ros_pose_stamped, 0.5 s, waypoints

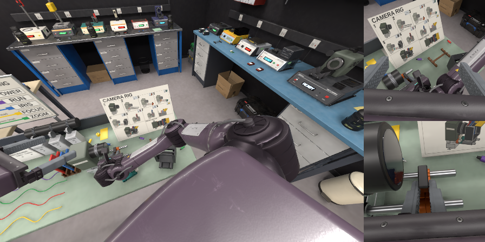R 588 -3 76, 73 -33 -59, -43 -90 -3, 14. L 472 82 432, 34 -78 -53, -92 -38 -3, 110. Base. Camera 109 -52 744, 43 -46 -78, -72 -69 0
right_pose: {position: {x: 0.5881, y: -0.0031, z: 0.0761}, orientation: {x: 0.869, y: -0.203, z: 0.443, w: 0.088}}
right_gripper: {position: 0.0135}
left_pose: {position: {x: 0.4718, y: 0.0821, z: 0.4317}, orientation: {x: 0.722, y: -0.493, z: 0.412, w: 0.258}}
left_gripper: {position: 0.1100}
base: {forward: 0.0000, left: 0.0000, turn_left: 0.000}

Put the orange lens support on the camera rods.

right_pose: {position: {x: 0.5995, y: 0.0216, z: 0.0776}, orientation: {x: 0.869, y: -0.203, z: 0.444, w: 0.086}}
right_gripper: {position: 0.0000}
left_pose: {position: {x: 0.4716, y: 0.0816, z: 0.4318}, orientation: {x: 0.721, y: -0.493, z: 0.412, w: 0.258}}
base: {forward: -0.0001, left: -0.0001, turn_left: 0.000}
